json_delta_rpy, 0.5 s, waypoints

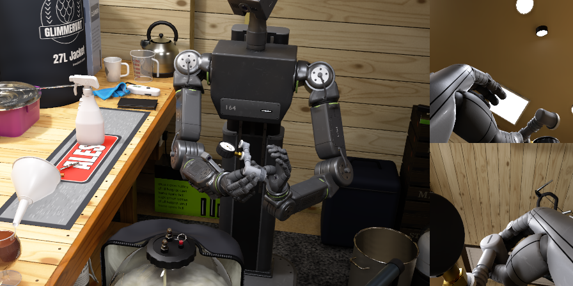R 675 65 1114, 16 74 66, 98 -7 -17, 18, tips 14 24 104, 19 54 106, 5 55 105, -8 36 47, -18 35 43. L 566 75 1105, 48 -64 59, 1 -67 -74, 46, tips 12 -10 104, 18 -69 105, 3 -69 105, -10 -69 102, -23 -71 92. Camera 1878 141 1762, -89 -13 -43, -16 99 3

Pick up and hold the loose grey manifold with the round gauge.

{"right": {"position": {"x": 0.0, "y": -0.3, "z": 0.3}, "rotation": {"roll": -0.1, "pitch": 0.1, "yaw": 0.0}, "grip": 0.05, "thumb": {"thumb_x": 1.9, "thumb_y": 26.0, "thumb_z": -10.0}, "index": {"index_x": -1.0, "index_y": -17.0, "index_z": -6.0}, "middle": {"middle_x": -0.6, "middle_y": -10.9, "middle_z": -5.0}, "ring": {"ring_x": -0.1, "ring_y": 0.0, "ring_z": 0.2}, "little": {"little_x": 0.4, "little_y": -0.3, "little_z": 0.4}}, "left": {"position": {"x": -0.4, "y": 0.1, "z": 0.1}, "rotation": {"roll": 0.0, "pitch": 0.1, "yaw": 0.0}, "thumb": {"thumb_x": 0.1, "thumb_y": 0.1, "thumb_z": -0.4}, "index": {"index_x": 0.0, "index_y": -0.1, "index_z": 0.0}, "middle": {"middle_x": 0.0, "middle_y": 0.6, "middle_z": 0.0}, "ring": {"ring_x": 0.0, "ring_y": 0.2, "ring_z": 0.0}, "little": {"little_x": 0.2, "little_y": 0.3, "little_z": -0.3}}}
